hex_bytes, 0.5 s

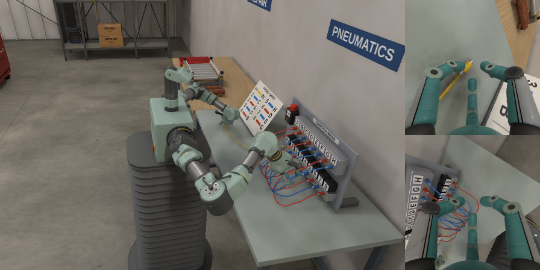R 390 784 973, 60 79 14, -77 61 -18, 32, tips 0 -24 146, 21 12 147, -20 12 147. L 195 1072 1949, -15 64 76, -12 -77 62, 32, tips 0 24 147, 20 -12 147, -21 -12 147. Base. Camera 1112, 2 52 85, 100 -4 0

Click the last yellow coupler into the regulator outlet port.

7FA7FF7FE800800800C798008008008008008008008008007FF7828B2800800800DEA8007A37E07998387D38618437D4800800800
